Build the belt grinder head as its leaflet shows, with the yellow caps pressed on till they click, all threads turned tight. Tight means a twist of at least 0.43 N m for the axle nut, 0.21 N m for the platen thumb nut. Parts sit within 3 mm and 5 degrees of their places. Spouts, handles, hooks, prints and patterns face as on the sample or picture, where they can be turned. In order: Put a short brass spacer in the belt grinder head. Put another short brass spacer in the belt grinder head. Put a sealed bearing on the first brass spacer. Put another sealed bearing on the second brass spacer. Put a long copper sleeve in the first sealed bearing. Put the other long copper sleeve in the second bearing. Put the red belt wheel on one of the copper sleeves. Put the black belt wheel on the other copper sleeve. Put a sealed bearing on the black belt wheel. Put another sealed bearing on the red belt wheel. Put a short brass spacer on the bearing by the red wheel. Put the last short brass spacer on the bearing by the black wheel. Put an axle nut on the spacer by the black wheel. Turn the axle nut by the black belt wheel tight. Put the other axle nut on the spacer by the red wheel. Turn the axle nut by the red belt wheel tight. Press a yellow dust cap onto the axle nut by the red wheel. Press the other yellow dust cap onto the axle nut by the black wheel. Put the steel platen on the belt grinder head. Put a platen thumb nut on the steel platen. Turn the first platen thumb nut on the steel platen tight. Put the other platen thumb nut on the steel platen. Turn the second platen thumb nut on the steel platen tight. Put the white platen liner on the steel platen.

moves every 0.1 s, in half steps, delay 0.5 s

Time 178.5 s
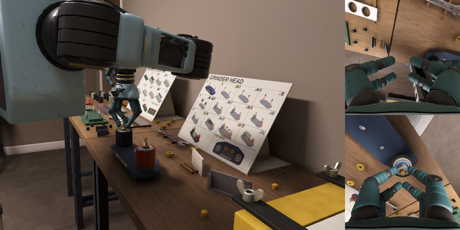C512 R462555473500600501401500514020t518482631i519518631m481508628r481492628e512501414 L450532514501600499568499427024t519520609i519480609m481481609r481520609e374484517

R487500479502352499500
R490500477500352500500
R495498476500352500500r500499500
R499498474500352500500
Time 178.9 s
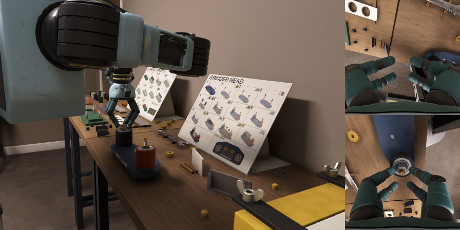C512 R459555473500600501417500444026t518479631i519522631m481519630r481482630e511499415 L450532514501600499568499427024t519520609i519480609m481481609r481520609e374484517

R503498476500350500500
R507500478500350500500
R513500478502352499500
R515500481502352499500
